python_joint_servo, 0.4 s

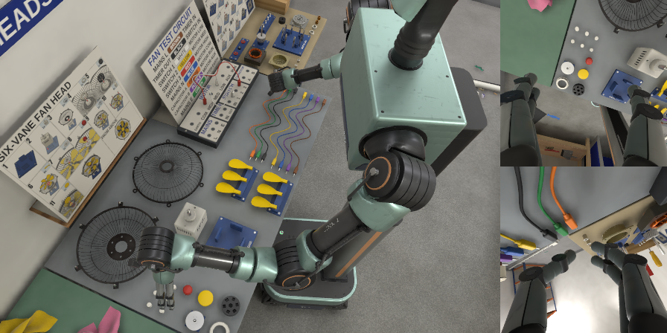R joints -21 28 81 -18 -80 55, 200 -594 872, -23 -72 -66, 78 -54 31, 21, tips 0 -20 145, 12 19 147, -12 18 147. L joints 25 17 88 16 -114 90, 529 340 1080, 0 0 -100, 0 -100 0, 126, tips 0 75 145, 12 -74 147, -12 -74 147. Torso joints 931. Base. Camera 356 581 2070, -1 -51 -86, -100 -5 5
right.servo_j([-0.375, 0.486, 1.406, -0.319, -1.389, 0.959])
right.gripper.move(0.021)
right.move_thumb(0.000, -0.020, 0.145)
right.move_index(0.012, 0.019, 0.147)
right.move_middle(-0.012, 0.018, 0.147)
left.servo_j([0.439, 0.290, 1.543, 0.287, -1.984, 1.562])
left.gripper.move(0.126)
left.move_thumb(0.000, 0.075, 0.145)
left.move_index(0.012, -0.074, 0.147)
left.move_middle(-0.012, -0.074, 0.147)
torso.move(0.931)
base.move(0.000, 0.000, 0.000)

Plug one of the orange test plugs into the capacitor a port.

right.servo_j([-0.274, 0.429, 1.192, -0.390, -1.261, 0.977])
right.gripper.move(0.022)
right.move_index(0.012, 0.018, 0.147)
right.move_middle(-0.012, 0.019, 0.147)
left.servo_j([0.438, 0.291, 1.545, 0.288, -1.984, 1.563])
